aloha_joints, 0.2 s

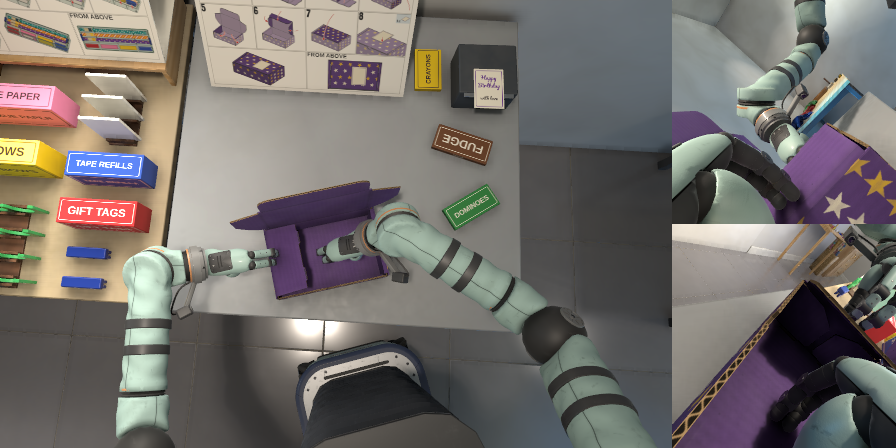R joints 39 20 -43 74 84 -71 -26, 460 -20 794, 0 0 -100, 14 99 0, 27, tips 13 19 104, 18 58 104, 4 60 104. L joints 34 26 -19 61 133 -94 -64, 476 124 855, -2 -56 -83, 3 83 -56, 24, tips 12 -20 104, 18 -54 104, 3 -59 105. Torso joints 305. Base. Camera 350 17 1745, 18 -4 -98, -25 -97 0
[0.589, 0.451, -0.329, 1.065, 2.327, -1.646, -1.114, 0.29, 0.012, -0.020, 0.104, 0.018, -0.054, 0.104, 0.003, -0.059, 0.105, 0.689, 0.346, -0.747, 1.298, 1.466, -1.248, -0.462, 0.34, 0.013, 0.019, 0.104, 0.018, 0.058, 0.104, 0.004, 0.060, 0.104, 0.305, 0.000, 0.000, 0.000]

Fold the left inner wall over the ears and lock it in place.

[0.596, 0.434, -0.359, 1.066, 2.241, -1.599, -1.113, 0.33, 0.012, -0.020, 0.104, 0.018, -0.060, 0.106, 0.003, -0.059, 0.105, 0.683, 0.338, -0.745, 1.277, 1.466, -1.234, -0.489, 0.14, 0.013, 0.025, 0.103, 0.018, 0.057, 0.104, 0.004, 0.059, 0.104, 0.304, 0.000, 0.000, 0.000]
